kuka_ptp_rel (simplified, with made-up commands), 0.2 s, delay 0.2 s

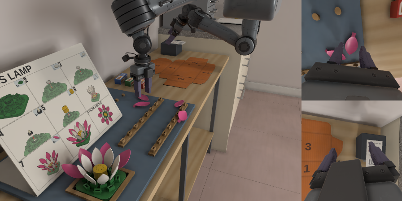R joints -5 3 -1 123 29 -80 -50, 494 -309 133, 60 -11 -79, 27 -90 33, 94. L joints 64 58 -92 118 -74 -24 -51, 344 271 43, 0 0 -100, -30 -95 0, 46. Torso joints 436. Base. Camera -158 1121 512, 43 -78 -46, -88 -48 0

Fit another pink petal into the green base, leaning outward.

L: PTP_REL {A1 -0.73, A2 -0.07, A3 -0.25, A4 -0.65, A5 0.92, A6 -0.55, A7 -0.83}
